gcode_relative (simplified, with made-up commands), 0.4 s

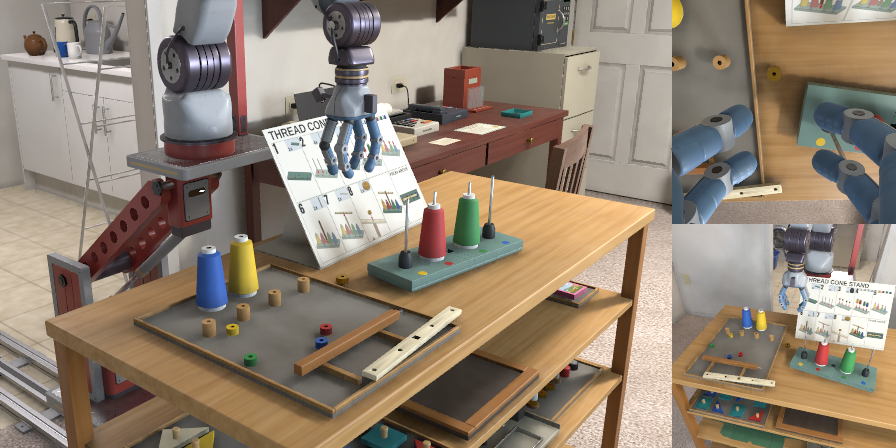R 694 -54 229, 0 0 -100, 1 100 0, 40, tips 18 -28 146, 18 28 147, -18 28 146, -18 -28 146. Base. Camera 1521 -1093 564, -61 73 -32, 77 64 0

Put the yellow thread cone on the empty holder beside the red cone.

G91 G1 X-47.0 Y-77.0 Z-10.2 A0.0 B0.0 C0.0 S39.9
